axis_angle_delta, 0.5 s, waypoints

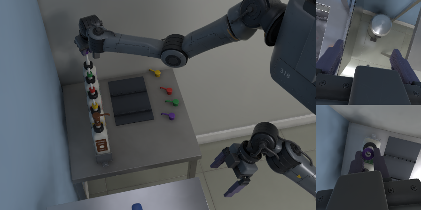R 386 -812 1057, 0 -39 -92, -100 0 0, 22. L 350 -3 1124, 47 -15 -87, -30 -96 0, 94. Base. Camera 864 371 2243, -36 -51 -78, -81 58 0

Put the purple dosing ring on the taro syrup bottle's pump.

right position: 0.0 0.0 -1.6; rotation: 0.41 0.88 0.23 0.2; gripper: 0.0
left position: 0.0 0.0 0.0
base: 0.0 0.0 0.0
